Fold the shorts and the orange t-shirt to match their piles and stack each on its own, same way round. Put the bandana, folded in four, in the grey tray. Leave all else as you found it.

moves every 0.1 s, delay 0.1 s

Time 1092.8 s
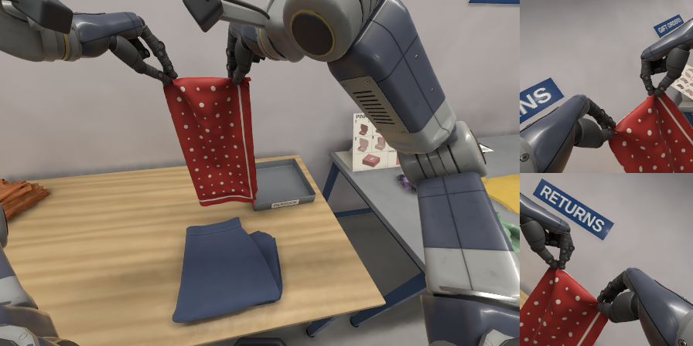C540 R492518351469578553472439574000t517538625i524549625m506549626r490543556l478542551e578541311 L457518350530578555474562426000t514460625i525448626m507444625r490457556l478458551e390557286 E500540

hold
R502499499 L502499499
R505500501 L504500501
R508501505501499500500 L508501504501499500500
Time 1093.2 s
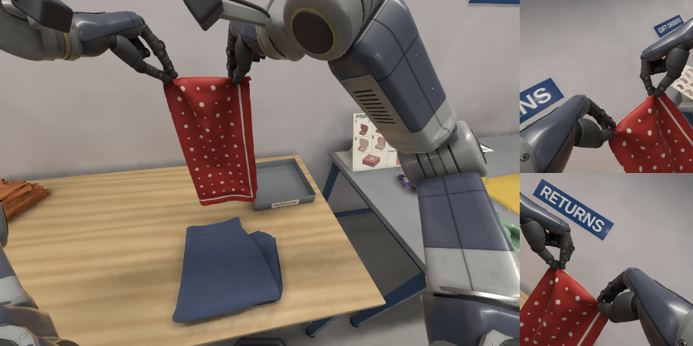C540 R492518351469578554472438574000t517538625i524549625m506549626r490543556l478542551e578541311 L457518350530578555474562426000t514460625i525448626m507444625r490457556l478458551e390557286 E500540

R512502509 L512502507
R515504511501499501500 L515503510501499500500
R516504512502498501500 L516504511502498499500
R516504513 L515504511
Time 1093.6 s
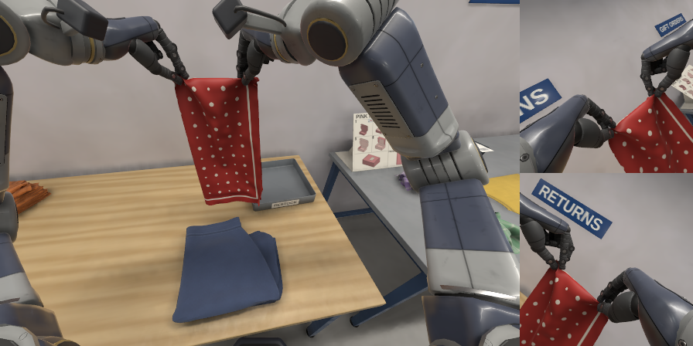C540 R497520355467577554471437572000t517538625i524549625m506549626r490543556l478542551e582545311 L462520354529577556475563426000t514460625i525448626m507444625r490457556l478458551e392557288 E500540

R515504513501499501500 L515504511502499500500
R515504513501499501500 L514504511502498500500
R515504513502498501500 L514504511
R515503513 L514503511501498499500
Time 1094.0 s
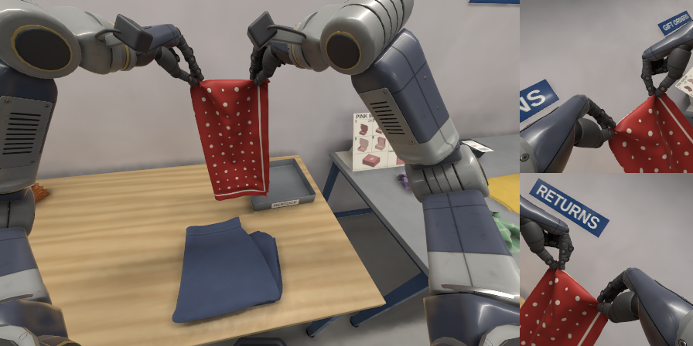C540 R503522362465576555470436571000t517538625i524549625m506549626r490543556l478542551e587552310 L468522360528576559477565427000t514460625i525448626m507444625r490457556l478458551e396557292 E500540

R515504513502499501500e510510496 L515504511502498499500e507498507
R514504513502499501500 L514504511
R514504513501498500500 L513504511502499500500
R514504513501498500500 L513504512501498499500
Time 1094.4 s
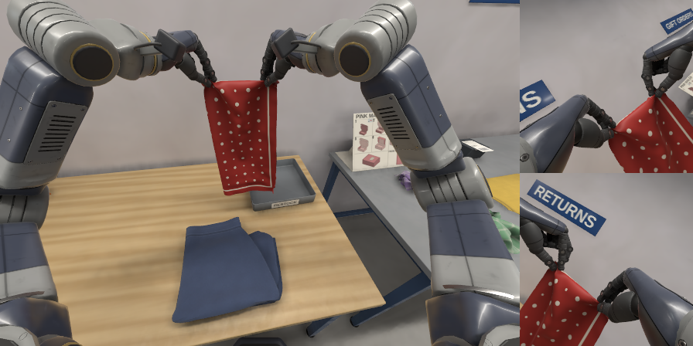C540 R509523368463574556470434568000t517538625i524549625m506549626r490543556l478542551e591557309 L474524365528575561479566428000t514460625i525448626m507444625r490457556l478458551e398556295 E500540

R514504514502498501500 L514504512501498499500
R514504514 L514503511502499500500
R513504513502499501500 L513504512502499500500
R513504513 L512504512502498499500
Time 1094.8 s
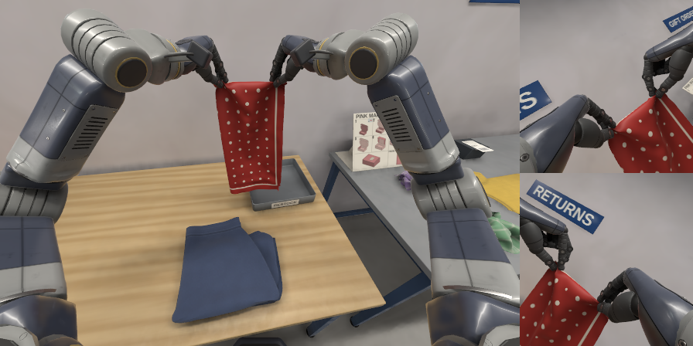C540 R515526375461573556469432566000t517538625i524549625m506549626r490543556l478542551e593562308 L479526371527573563481568429000t514460625i525448626m507444625r490457556l478458551e403556299 E500540

R513504514502499500500 L513504512
R513504514501498500500 L513504512501498500500
R512504514501499501500 L513505512502498500500e510499507
R513504514502500501500 L513504512
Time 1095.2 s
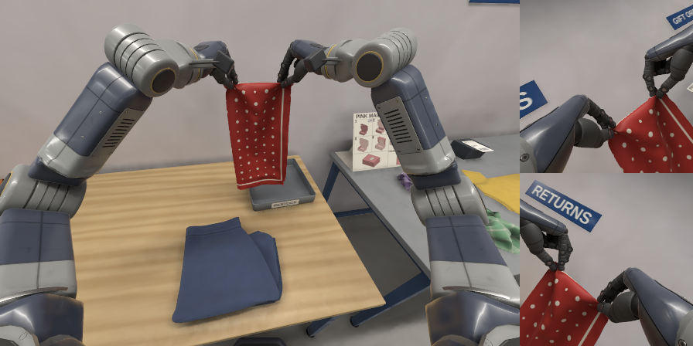C540 R520528381460572557467431565000t517538625i524549625m506549626r490543556l478542551e595566307 L485528377525572565483569430000t514460625i525448626m507444625r490457556l478458551e408557303 E500540

R513504514502500501500 L513503512502500499500
R514504514502501501500e504505497 L514504512502500499500
R515504514502501501500e502506498 L514504512502499500500
R515504514e499506500 L515504512502499500500
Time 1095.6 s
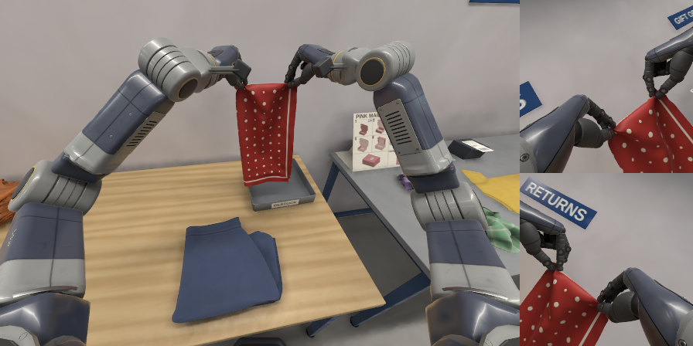C540 R526530388459570559469429563000t517538625i524549625m506549626r490543556l478542551e596569306 L491530383526570567484571431000t514460625i525448626m507444625r490457556l478458551e412557306 E500540

R515504515502501501500e499506500 L515504512502499500500
R514504515502501501500e500506499 L514504513502499500500
R513504514502501501500e498504501 L514504513502500500500
R513504514502501501500e498504501 L513504513502500499500
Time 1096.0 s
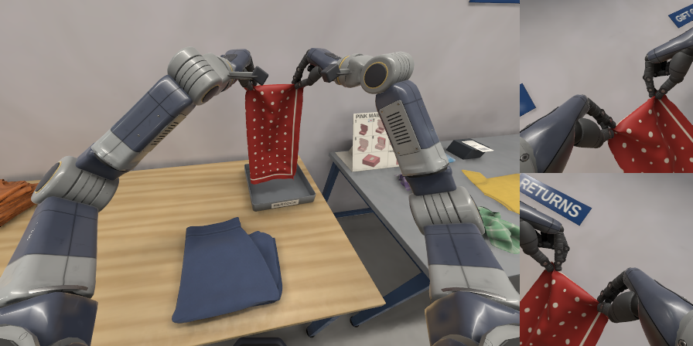C540 R532532396459568561471427562000t517538625i524549625m506549626r490543556l478542551e596572305 L498532390525568569485573433000t514460625i525448626m507444625r490457556l478458551e418558310 E500540

R512504515 L512505513503499499500
R510504515502500501500 L510505513
R508505515502500501500 L508504513502500500500
R507505515502501501500 L507504513502500500500
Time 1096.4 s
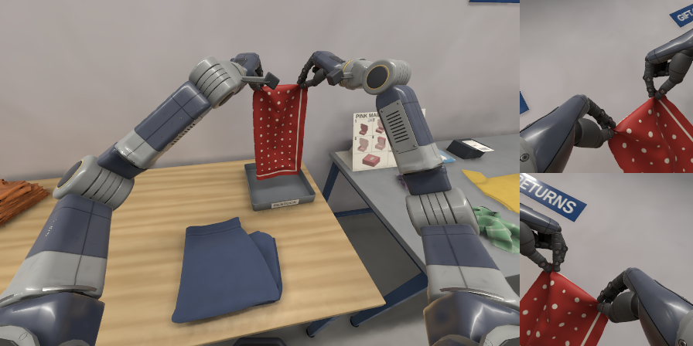C540 R538534403458566563472425560000t517538625i524549625m506549626r490543556l478542551e595573306 L503534396525566571486575435000t514460625i525448626m507444625r490457556l478458551e424559312 E500540

R504505515502501501500 L505505514502499500500
R502505515502501501500 L503506514502499499500
R500506515502501501500 L500506514503500499500
R499506515502501501500 L498506514m497519489e503505502
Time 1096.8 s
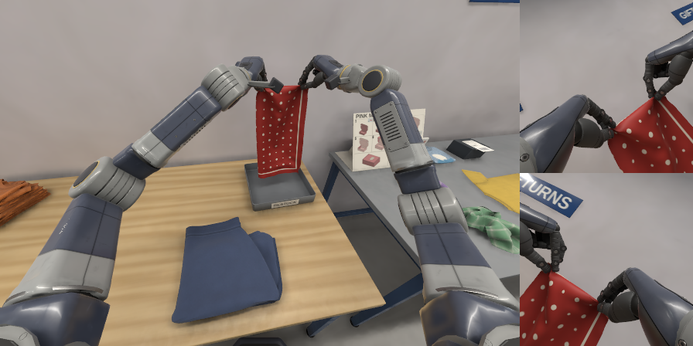C540 R539536410458564565474423558000t517538625i524549625m506549626r490543556l478542551e592574307 L505537403524564573487576437000t514459625i525448626m507444625r490457556l478458551e428561314 E500540

R498507515502501501500 L497507515502501500500e503503501
R497506515502501501500 L498507515503501499500m497519489e504506501
R498507516502502501500 L498508515e505507501
R498508516503502501500 L498508515502500499500e507506502
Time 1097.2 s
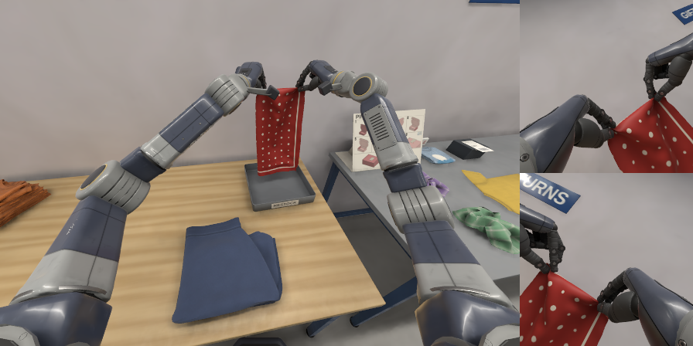C540 R539540418458561567476421557000t517538625i524549625m506549626r490543556l478542551e588575309 L504541410526562574486579440000t514459625i525448626m507444625r490457556l478458551e429564314 E500540

R497508516i494481490 L497508516503501500500e505505501
R496508516502501501500 L495508517503501500500
R495508515503501501500 L494508517502501499500
R494509516503501501500 L494509516502500499500
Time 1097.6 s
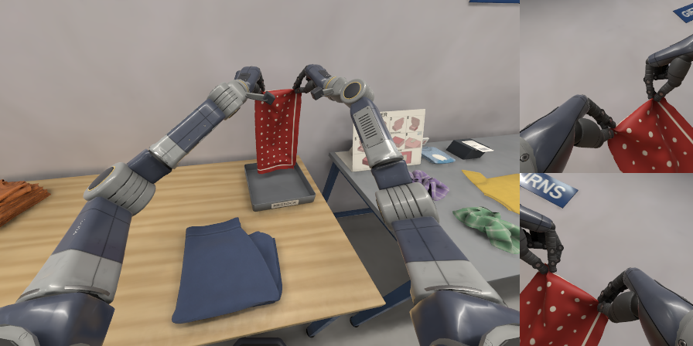C540 R538544426459559570478419555000t516538625i523549625m506549626r490543556l478542551e582575311 L503544418527559576486580442000t514459625i525448626m507444625r490457556l478458551e431566314 E500540

R493509516 L494509516503500499500
R493509515502502500500 L493509516503501499500
R494507512502502500500 L493508514
R495505508 L494505509
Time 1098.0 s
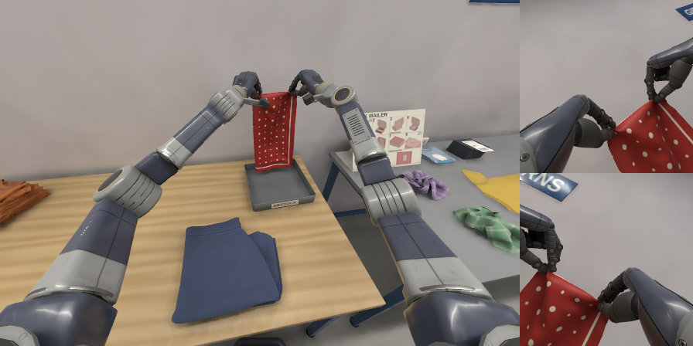C540 R535548433459556572480418553000t516538625i523549625m506549626r490543556l478542551e575574314 L500549426528556578486582445000t514459625i525448626m507443625r490457556l478458551e434568315 E500540

R497502502 L497501503501500500500
R499499498501500500500
R500498497 L500499498
hold
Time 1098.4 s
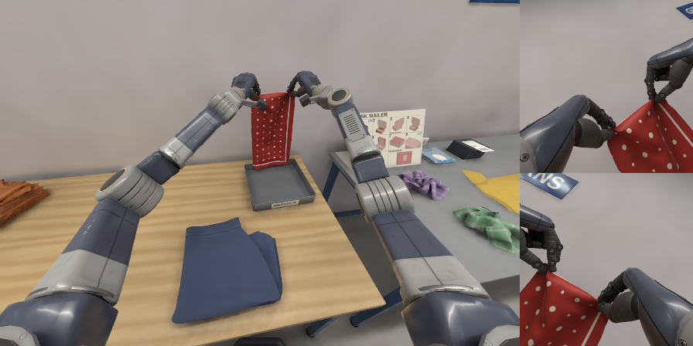C540 R534549435459555573480417552000t516538625i523549625m506549626r490543556l478542551e571573315 L499549428528556578486583446000t514459625i525448626m507443625r490457556l478458551e435568315 E500540

hold
hold
hold
L499499497
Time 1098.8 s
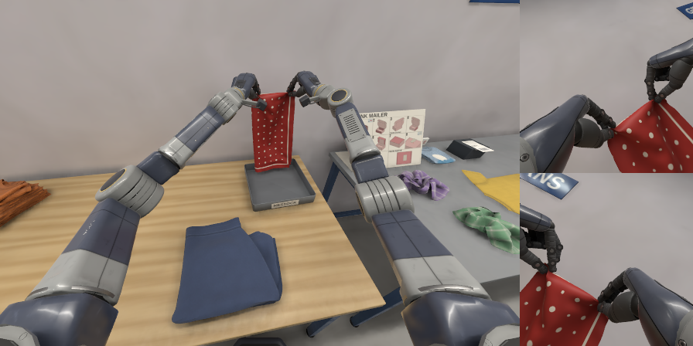C540 R534549436459555573480417552000t516538625i523549625m506549626r490543556l478542551e571573315 L499550428528556578486583446000t514459625i525448626m507443625r490457556l478458551e435568315 E500540

R499499496
hold
hold
hold
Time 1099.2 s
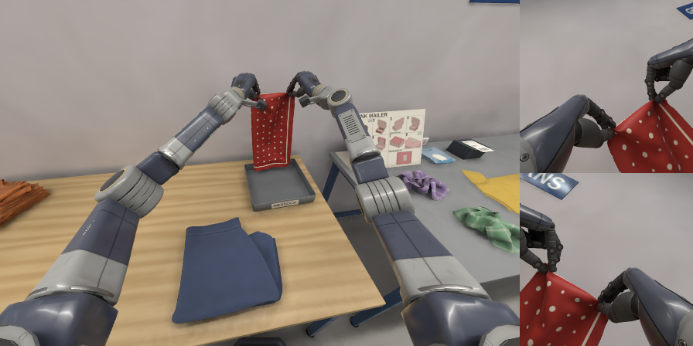C540 R534549435459555573480417552000t516538625i523549625m506549626r490543556l478542551e571574315 L499550428528556578486583446000t514459625i525448626m507443625r490457556l478458551e435568315 E500540

hold
hold
hold
hold
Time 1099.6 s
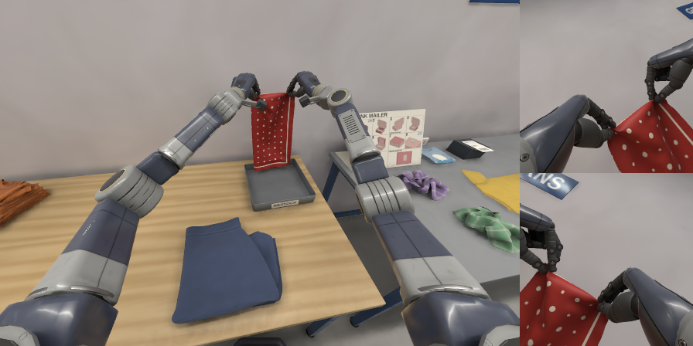C540 R534550435459555573480417552000t516538625i523549625m506549626r490543556l478542551e571574315 L499550428528556578486583446000t514459625i525448626m507443625r490457556l478458551e435568315 E500540

hold
hold
hold
hold
